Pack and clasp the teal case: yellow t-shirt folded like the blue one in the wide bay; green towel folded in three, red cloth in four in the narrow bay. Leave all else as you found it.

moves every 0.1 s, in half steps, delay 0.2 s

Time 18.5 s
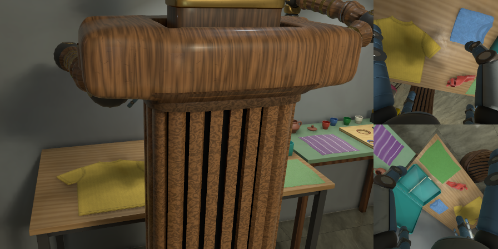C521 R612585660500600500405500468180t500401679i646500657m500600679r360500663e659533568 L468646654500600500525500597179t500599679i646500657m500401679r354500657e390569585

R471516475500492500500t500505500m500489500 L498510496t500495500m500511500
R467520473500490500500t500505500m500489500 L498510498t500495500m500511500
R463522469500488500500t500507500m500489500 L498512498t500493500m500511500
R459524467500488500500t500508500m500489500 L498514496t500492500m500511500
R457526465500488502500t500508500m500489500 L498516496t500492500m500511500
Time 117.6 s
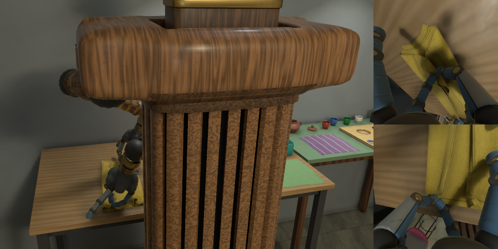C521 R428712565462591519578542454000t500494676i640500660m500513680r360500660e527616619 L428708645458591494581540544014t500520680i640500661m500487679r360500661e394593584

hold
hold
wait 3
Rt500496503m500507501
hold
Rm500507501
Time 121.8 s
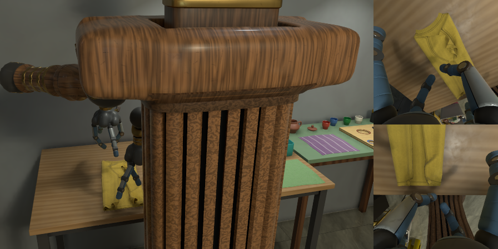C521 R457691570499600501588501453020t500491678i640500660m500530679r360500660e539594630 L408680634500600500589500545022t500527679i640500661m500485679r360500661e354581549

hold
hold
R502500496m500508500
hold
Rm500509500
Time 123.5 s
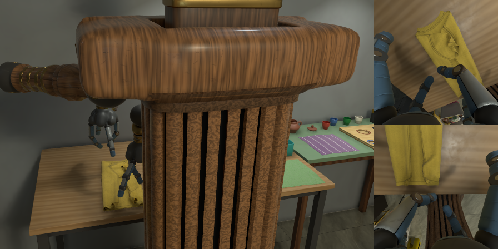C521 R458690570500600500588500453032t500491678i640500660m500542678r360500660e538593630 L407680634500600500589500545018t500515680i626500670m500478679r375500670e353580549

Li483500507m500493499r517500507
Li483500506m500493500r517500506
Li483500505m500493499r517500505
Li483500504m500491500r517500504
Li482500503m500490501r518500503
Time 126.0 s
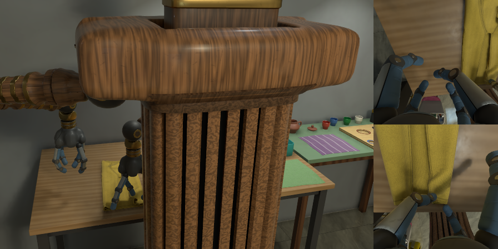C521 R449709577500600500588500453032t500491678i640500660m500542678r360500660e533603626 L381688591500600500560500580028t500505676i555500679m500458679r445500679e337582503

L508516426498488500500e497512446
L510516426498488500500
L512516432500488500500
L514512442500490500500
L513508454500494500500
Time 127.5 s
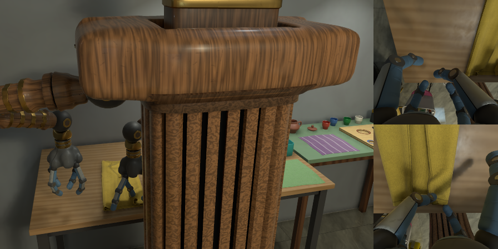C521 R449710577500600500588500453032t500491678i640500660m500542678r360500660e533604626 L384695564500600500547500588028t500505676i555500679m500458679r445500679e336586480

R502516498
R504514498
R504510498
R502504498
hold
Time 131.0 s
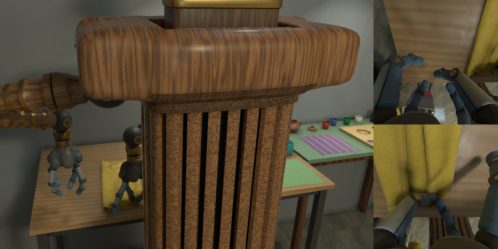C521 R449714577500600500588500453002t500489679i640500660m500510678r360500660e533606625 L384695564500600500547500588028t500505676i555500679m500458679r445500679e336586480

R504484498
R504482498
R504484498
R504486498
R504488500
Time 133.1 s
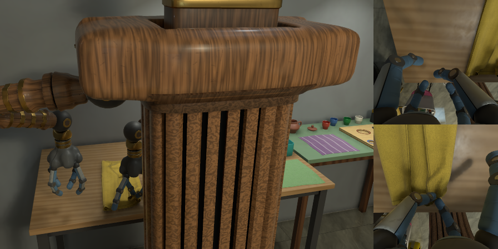C521 R450709577500600500588500453002t500488680i639500661m500509678r360500661e534603626 L384695564500600500547500588028t500505676i555500679m500458679r445500679e336586480

Ri484500509r516500510
Ri484500508r516500508
Ri484500508r516500508
Ri483500507r517500507
Ri483500506r517500506
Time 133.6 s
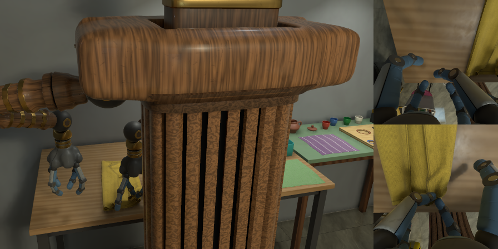C521 R450709577500600500588500453002t500488680i617500674m500509678r383500675e534603626 L384695564500600500547500588028t500505676i555500679m500458679r445500679e336586480

Ri483500505r517500505
Ri483500504r517500504
Ri483500503r518500504
Ri482500503r518500503
Ri482500502r518500502
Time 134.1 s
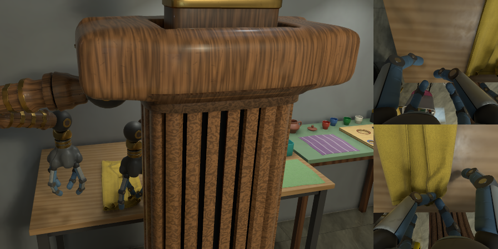C521 R450709577500600500588500453002t500488680i591500682m500509678r409500682e534603626 L384695564500600500547500588028t500505676i555500679m500458679r445500679e336586480

Ri482500501r518500501 L504498498
Ri483500500r518500500 L508500498
Ri483500499r517500499 L512502498
Ri483500498r517500498 L516504498
Ri485500498r517500498 L518504498
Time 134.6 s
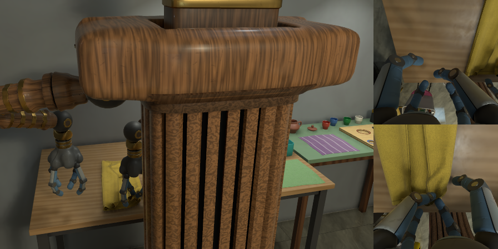C521 R450709577500600500588500453002t500488680i564500683m500509677r436500684e534603626 L385695564501600500547500588028t500505676i555500679m500458679r445500679e336586480

Ri487500499r515500498 L520506499
Ri488500499r514500498 L522506499
Ri489500499r513500498 L524506497
Ri488500498r512500498 L526506497
Ri488500498r511500498 L526508499
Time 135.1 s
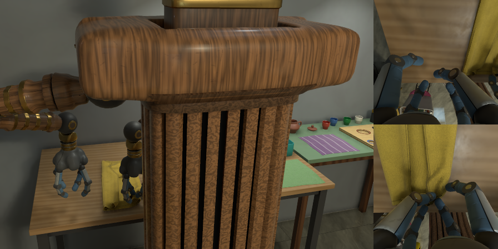C521 R450709577500600500588500453002t500488680i544500681m500509677r459500681e534603626 L391697564501600500547500588028t500505676i555500679m500458679r445500679e337589483

Ri489500498 L526508499
L526506499
R504498498498500506500 L526506501
R504498498498500510500 L526506503
R506498500496500516500 L526506503e506524512
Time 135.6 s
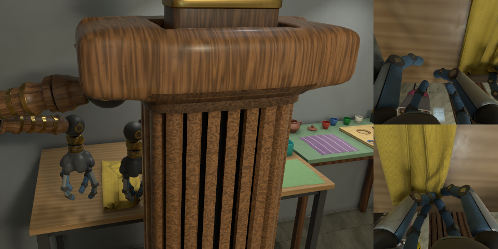C521 R450709577497600499588502453002t500488680i530500679m500509677r470500679e536603627 L398700564500600500547500588028t500505676i555500679m500458679r445500679e338593487

R506500500493500520500 L526508503e506524514
R508500500493500522500 L526508501
R508498500493500522500 L526506501
R508498500493500524500 L526506503
R508500498493500524500 L526506503
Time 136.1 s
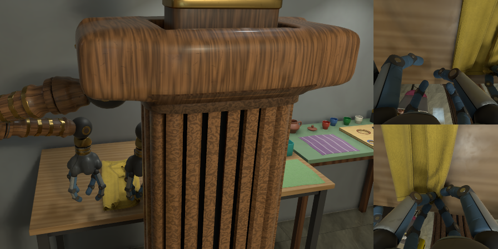C521 R451709577481598494587514452001t500488680i530500679m500509677r470500679e551607628 L404702565500600500547500588028t500505676i555500679m500458679r445500679e339598491

R508498498493500522500 L526506503
R506498502493500522500 L526506501
R506500500493500522500 L526508501
R508500500495500522500 L526506503
R506500500496500518500 L526506505
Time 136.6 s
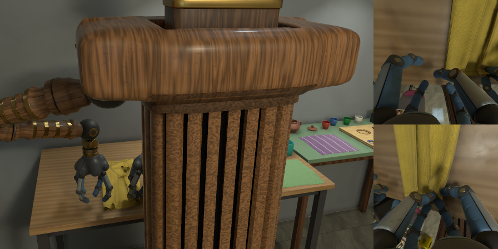C521 R451709577461591488583529451001t500488680i530500679m500508677r470500679e569613626 L411705566501600500547500588028t500505676i555500679m500458679r445500679e340603496

R504500498496500514500 L526506505
L526506503
L526506503
L526506505
L524506505
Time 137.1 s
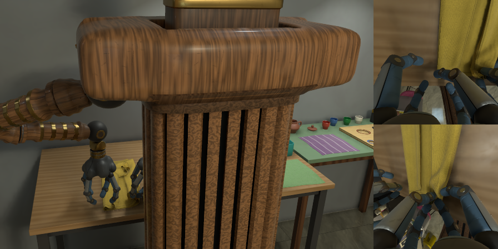C521 R451709577452587486579535450001t500488680i530500679m500508677r470500679e577616624 L417707567501600500547500588028t500505676i555500679m500458679r445500679e342607501

L522504505
L522504503e512520512
L520504503
L516502502
L512502502
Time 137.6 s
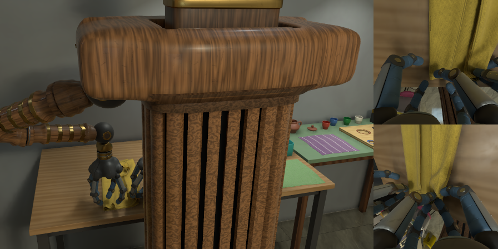C521 R451709577452587486579535450001t500488680i530500679m500508677r470500679e577616624 L423708569501600500547500588028t500505676i555500679m500458679r445500679e345612505

L508500500
L506500500
hold
L502498498
hold
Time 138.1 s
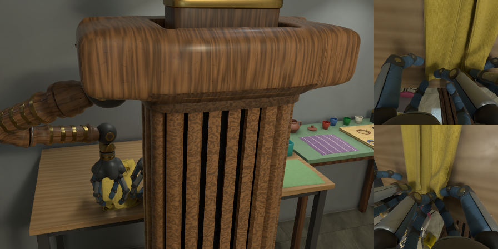C521 R451709577452587486579535450001t500488680i530500679m500508677r470500679e577616624 L425709569500600500547500588028t500505676i555500679m500458679r445500679e346613507

Lt500506501
hold
Lt500505500
Lt500500499
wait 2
Lt500501501
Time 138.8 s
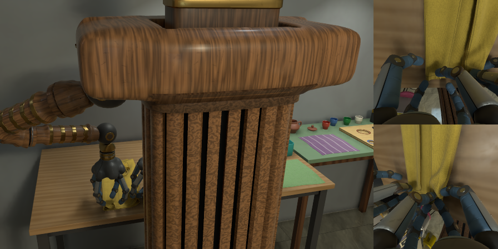C521 R451709577452587486579535450001t500488680i530500679m500508677r470500679e577616624 L425709569501600500547500588033t500510676i555500679m500458679r445500679e346613507

Lt500505503
Lt500505503
Lt500503502
Lt500499500
Lt500499499
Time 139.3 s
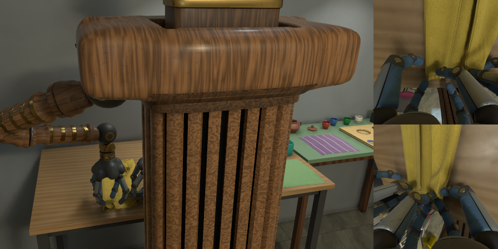C521 R451709577452587486579535450001t500488680i530500679m500508677r470500679e577616624 L424709569501600500547500588037t500514678i555500679m500458679r445500679e346613507

Lt500501500
hold
L502504498t500501501
L504508498
L504512498
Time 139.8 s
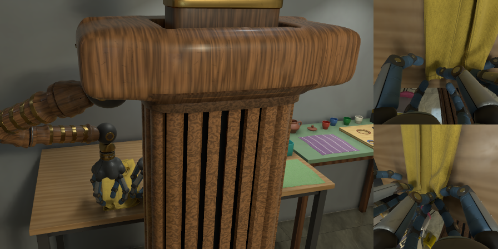C521 R451709577452587486579535450001t500488680i530500679m500508677r470500679e577616624 L424709569500600500547500588038t500515679i555500679m500458679r445500679e346613506

L506514498
L506514498
L506514498
L504512498
L504510498
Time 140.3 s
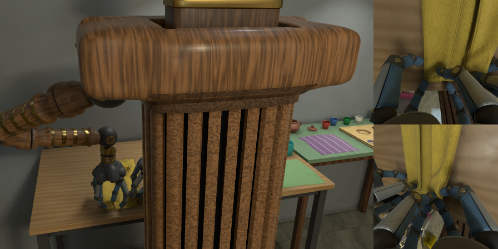C521 R451709577452587486579535450001t500488680i530500679m500508677r470500679e577616624 L425714569500600500547500588037t500515679i555500679m500458679r445500679e347615507

hold
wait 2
Lm500508501
Lm500507501
Lm500507501
Lm500507501
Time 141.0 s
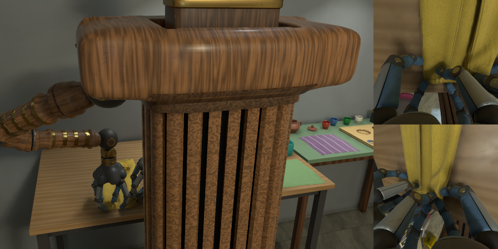C521 R451709577452587486579535450001t500488680i530500679m500508677r470500679e577616624 L425714569500600500547500588032t500514679i555500679m500462680r445500679e347616507

Lm500507501
Lm500508500
Lm500510498
hold
hold
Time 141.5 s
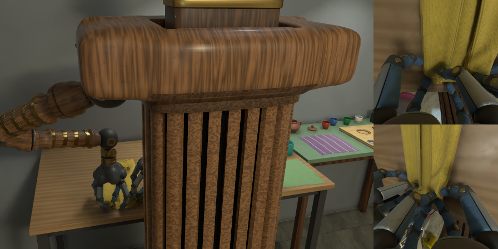C521 R451709577452587486579535450001t500488680i530500679m500508677r470500679e577616624 L425714569500600499547500588023t500514679i555500679m500472680r445500679e347616507

hold
hold
hold
Lt500494499m500507500
hold
Lm500507500
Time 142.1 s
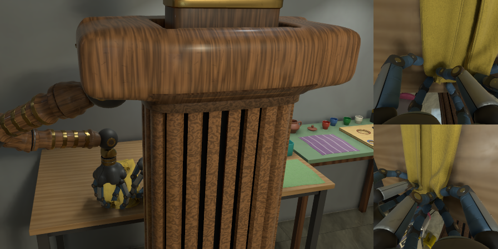C521 R451709577452587486579535450001t500488680i530500679m500508677r470500679e577616624 L426715569500600500547500588011t500511678i555500679m500480679r445500679e347616507

Lm500509498
Lm500510497
Lm500511496
Lm500510495
hold
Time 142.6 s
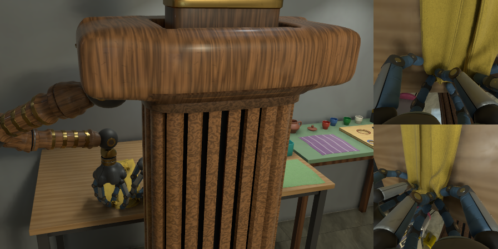C521 R451709577452587486579535450001t500488680i530500679m500508677r470500679e577616624 L426715569500600500547500588002t500510679i555500679m500489678r445500679e347616507

hold
L500496498
L500490498502500498500
L498486498502500494500m500508496
L496484498502500494500
L496482498502500494500
L496482498502500494500
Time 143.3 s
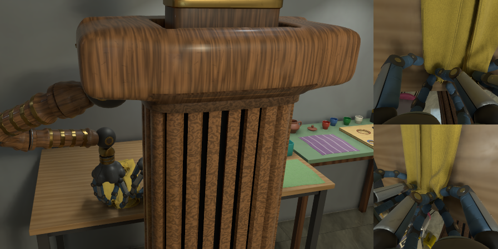C521 R451709577452587486579535450001t500488680i530500679m500508677r470500679e577616624 L425712569504600501547497588001t500511679i555500679m500490678r445500679e346614504

L496484498502500494500
L498488500
L500494500500500498500
L502498498
hold
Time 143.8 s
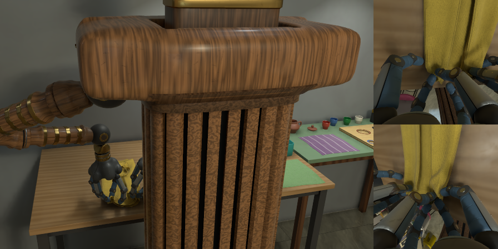C521 R451709577452587486579535450001t500488680i530500679m500508677r470500679e577616624 L424709569508600503547494588001t500511679i555500679m500490678r445500679e344611500

hold
Li490500500r509500501
Li493500502r507500502
Li493500502r507500502
Li491500501r509500500
Li489500499r511500499
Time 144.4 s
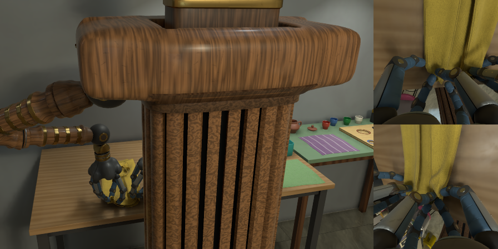C521 R451709577452587486579535450001t500488680i530500679m500508677r470500679e577616624 L424709569508600502547494588001t500511679i548500681m500490678r452500681e344611500

Li488500498r511500498
Li490500498r510500498
hold
hold
hold
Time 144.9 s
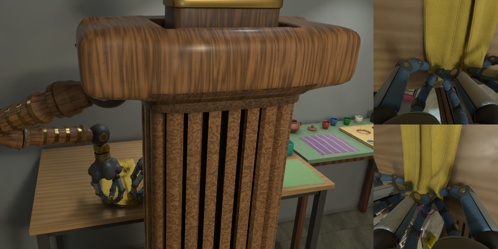C521 R451709577452587486579535450001t500488680i530500679m500508677r470500679e577616624 L424709569508600502547494588001t500511679i534500679m500490678r466500679e344611500

hold
R502492502500502500500 L500492502500498496500
R502484506500504498500e496484508 L500486504502496494500
R502476508500504496500 L498482504502496492500
R500472510500504496500 L498478506502496490500
R500470514500506496500 L496476510504496490500
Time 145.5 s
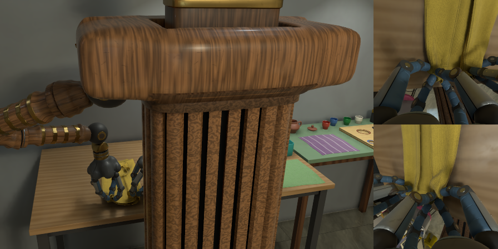C521 R451706579453587487579534449001t500488680i530500679m500508677r470500679e576614625 L424707570512599504545491589001t500511679i533500679m500490678r468500679e343610497

R500468518500506494500 L496472512504496488500e495494472
R497464522500508494500 L494470516504494486500e497498468
R497464524498510494500 L492470518504492484500e497496468
R495464530494514498500 L493468522502490484500
R495464534490516500500 L493466526500486484500
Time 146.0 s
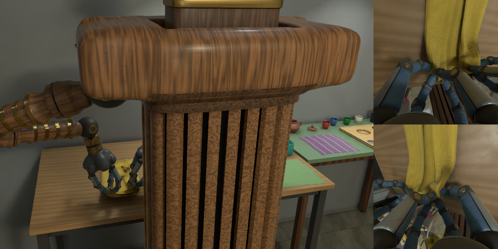C521 R451697584457590489576530443001t500488680i530500679m500508677r470500679e575607628 L422699574524597508539483591001t500511679i533500679m500490678r468500679e342608488

R495464540488518500500 L493466532498484484500
R493466544488518500500 L491468534496484484500
R493472544488518500500 L491470536496482484500
R493476542488518500500e506490502 L491472538496482486500
R491482542488518500500e502492502 L493476540496482486500
